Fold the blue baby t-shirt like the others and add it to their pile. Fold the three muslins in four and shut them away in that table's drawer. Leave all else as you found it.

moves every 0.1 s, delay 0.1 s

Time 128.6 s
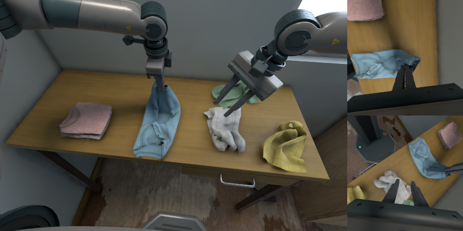C553 R530607336466594504442476578040e629531298 L479616367502599513511487598004e397534341 E507553

L495490470506500500500
L495491470506500500500e494491496
L496493471506500499500e495491496
L496495472505500499500
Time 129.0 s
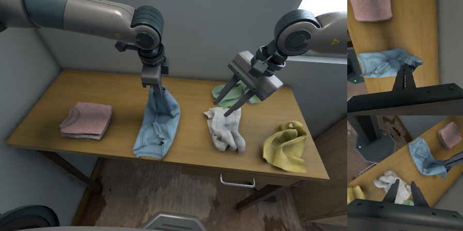C553 R530607336466594504442476578040e629531298 L478613357502598521511479597004e393531339 E507553

L496497476504500499500
L497498481503500500500
L498499488
hold
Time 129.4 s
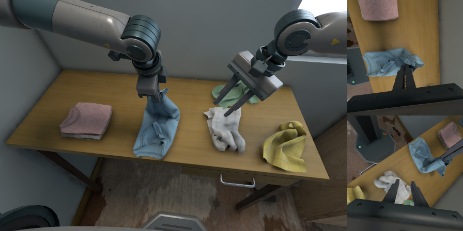C553 R530607336466594504442476578040e629531298 L477612350503597526511474596004e392529338 E507553

hold
hold
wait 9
L499500494
L498501488501500500500
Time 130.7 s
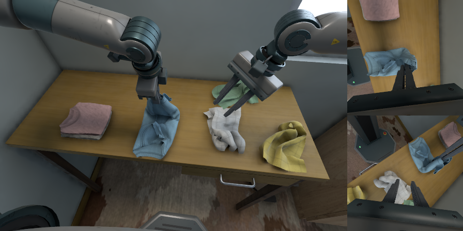C553 R530607336466594504442476578040e629531298 L477612349503597526511474596004e392529338 E507553

L497502482502500500500
L496504477
L496506474502500499500
L496508473503500499500e505503502
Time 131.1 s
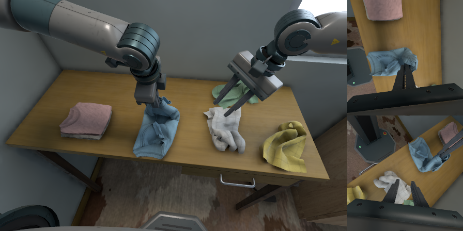C553 R530607336466594504442476578040e629531298 L476613345503596527511473596004e392529338 E507553

L496509473
L496510474502500500500
L496512475
L496514476
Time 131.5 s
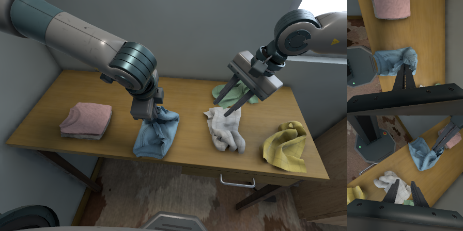C553 R530607336466594504442476578040e629531298 L475616336504595530511470595004e394531339 E507553

L497512482
L498508489
hold
hold
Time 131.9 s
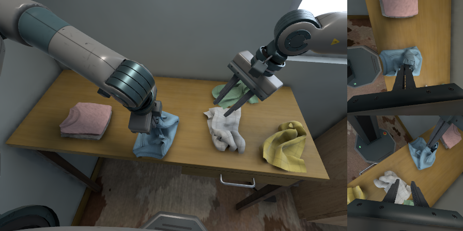C553 R530607336466594504442476578040e629531298 L474621330503595530511469595004e396534341 E507553

hold
L500499499
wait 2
L500500497498500500500
L499502494496500501500
L499505491493500501500
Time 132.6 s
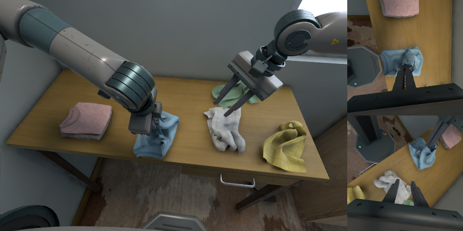C553 R530607336466594504442476578040e629531298 L474621329503595530511470595004e396535341 E507553

L498508488491500501500
L498510486489500501500
L498513484489500501500
L498516483490500501500e498511501
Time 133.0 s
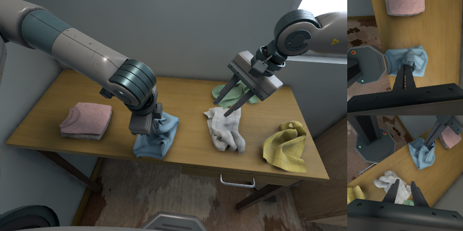C553 R530607336466594504442476578040e629531298 L473624326502598520511480597004e395537341 E507553

L499519482491500501500
L499519482492500501500
L500518484493500501500
L500512489
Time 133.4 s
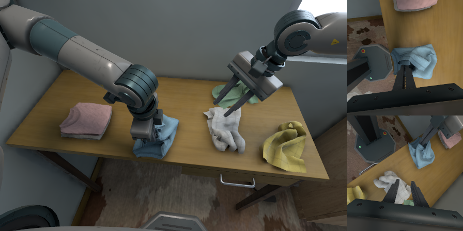C553 R530607336466594504442476578040e629531298 L473630320501600509511491599004e396541342 E507553

L500506494
hold
hold
hold
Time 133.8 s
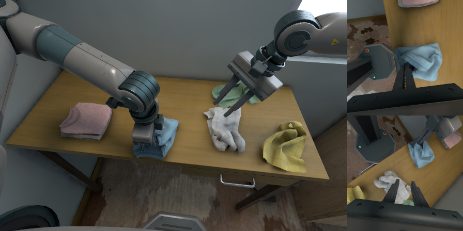C553 R530607336466594504442476578040e629531298 L473633318500600505511495599004e396544342 E507553

hold
hold
L499499499500500500520
hold
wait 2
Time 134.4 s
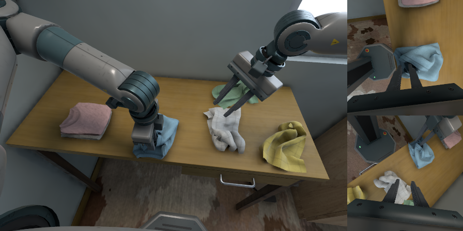C553 R530607336466594504442476578040e629531298 L473633318500600505511495599024e396544342 E507553

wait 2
L500499499500500500503
L500494498
L500488496499500500505
L499481496
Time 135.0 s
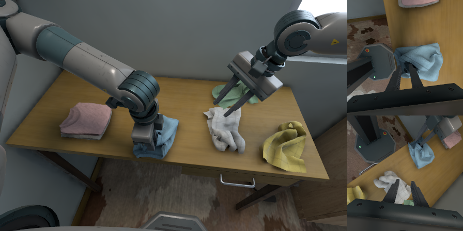C553 R530607336466594504442476578040e629531298 L473633317500600505511495599027e396544342 E507553

L499477496499500500503
L500478498499500500500
L500482499498500500500
L501485504e496487497
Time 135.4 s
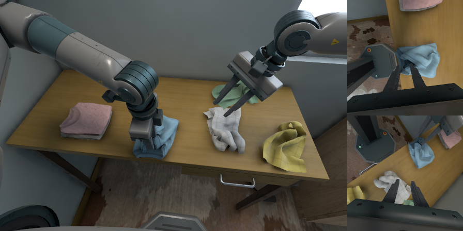C553 R530607336466594504442476578040e629531298 L473626317500600504512496599035e395539341 E507553

L501487510498500500503
L502489517
L503491522
L504493527499500500500
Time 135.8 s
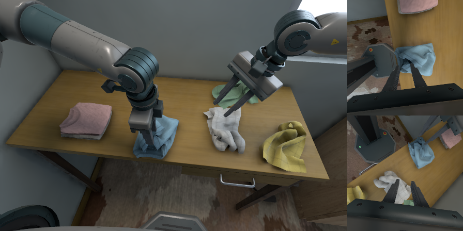C553 R530607336466594504442476578040e629531298 L473621320500600502512498599038e394535340 E507553

L504495530499500500500
L504496529
L504497524499500500503
L503498515
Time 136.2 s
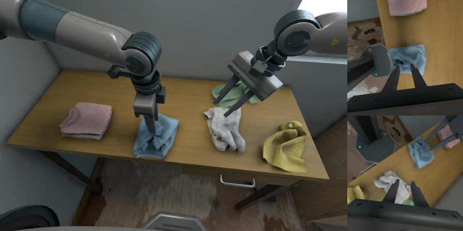C553 R530607336466594504442476578040e629531298 L475620330500600500512500599038e393535340 E507553

L501499507
hold
hold
hold
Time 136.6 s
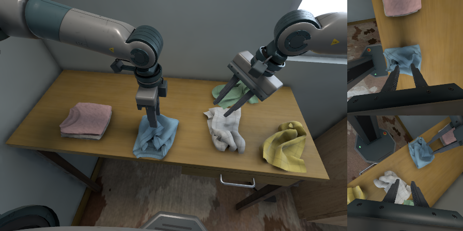C553 R530607336466594504442476578040e629531298 L476619334500600499512501599041e393535340 E507553

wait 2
L502504500e505502502
L504510502500500500504e506503503
L506517503e510510505
L507521504500500500503
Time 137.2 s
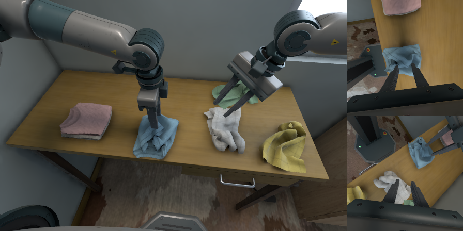C553 R530607336466594504442476578040e629531298 L477622334500600499512501599045e394535340 E507553

L506523503
L504524502
L502524500
L500524499
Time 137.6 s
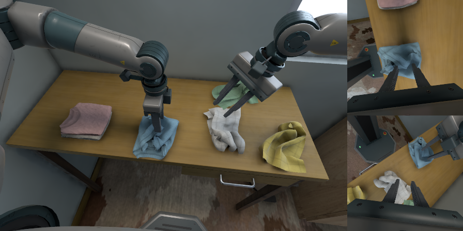C553 R530608336466594504442476578040e629532298 L478630336500600499511501599048e397541342 E507553

L500522499
L499518499
L500511499
hold
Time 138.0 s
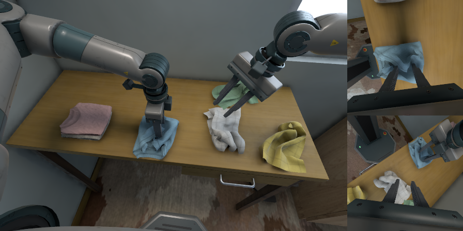C553 R530608336466594504442476578040e629532298 L479637335500600499512501599048e397546342 E507553

hold
hold
L499499499501500500490
hold
hold
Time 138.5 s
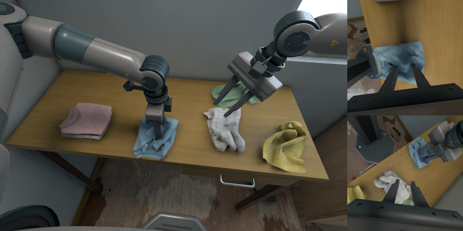C553 R530608336466594504442476578040e629532298 L479638335500600500512500599038e398547343 E507553

hold
L500500499500500500490
L500500499500500500490
hold
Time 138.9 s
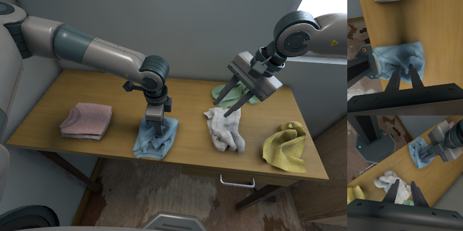C553 R530608336466594504442476578040e629532298 L479638335500600500512500599028e398547343 E507553

hold
L499499499500500500490
L499499499500500500490
L499499499500500500503
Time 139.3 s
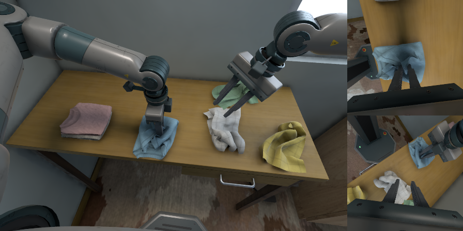C553 R530608336466594504442476578040e629532298 L479638335500600500512500599018e398547343 E507553

hold
L500499499500500500490
hold
hold
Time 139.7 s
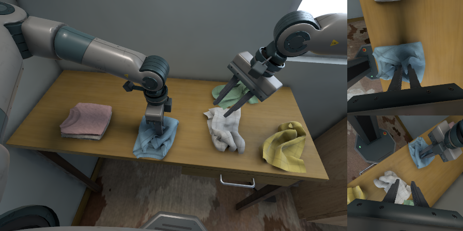C553 R530608336466594504442476578040e629532298 L479638335500600500512500599011e398547343 E507553

hold
L499500500500500500494
L499500500500500500494
hold
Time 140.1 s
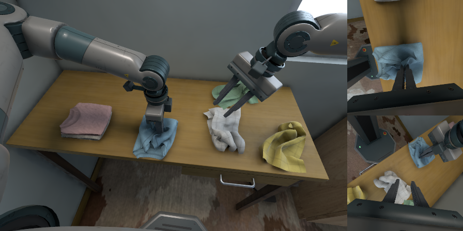C553 R530608336466594504442476578040e629532298 L479638336500600500512500599005e398547343 E507553

L500499499
hold
L500499499500500500490
hold
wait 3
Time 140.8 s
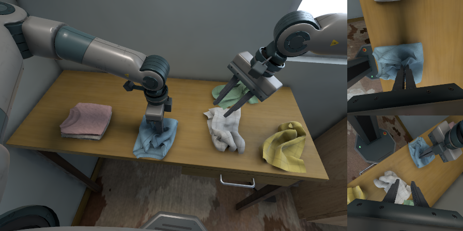C553 R530608336466594504442476578040e629532298 L479638336499600500512501599004e398547343 E507553

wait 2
L500495498500501500500
L501489496500503500500
L502482494500506500500e501486500
L503479492500508500500e502484500
L503479490500509500500e503485500
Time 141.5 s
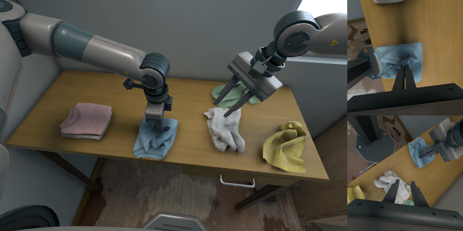C553 R530608336466594504442476578040e629532298 L479635335499600500515500599004e398545343 E507553

L504482489500510500500e503488501
L504488489500511500500
L504493488500511500500
L504497488500511500500
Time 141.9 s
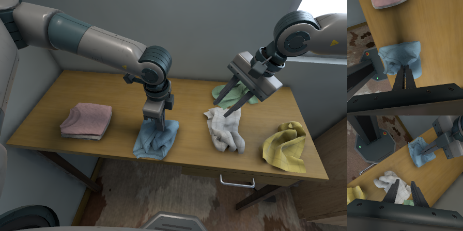C553 R530608336466594504442476578040e629532298 L480630332500600500526500597004e399541343 E507553

L504498487500511500500
L503499487500512500500
L503499487500512500500
L503499487499512500500
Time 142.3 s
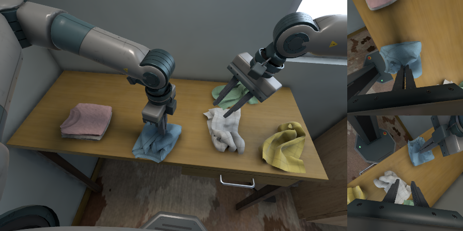C553 R530608336466594504442476578040e629532298 L482629328499600500538500592004e402541343 E507553

L504499487499511500500
L504499486500511500500
L504499486500511499500
L503499486500511499500
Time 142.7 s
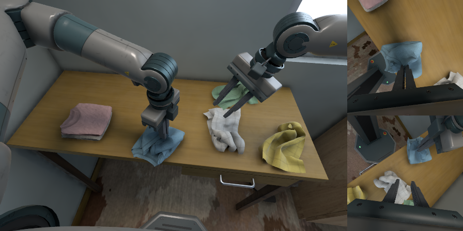C553 R530608336466594504442476578040e629532298 L483629324499600500551501586004e404541344 E507553

L503500486500512500500
L503504486500512500500
L503508486500511500500e511504502
L503511487500510500500
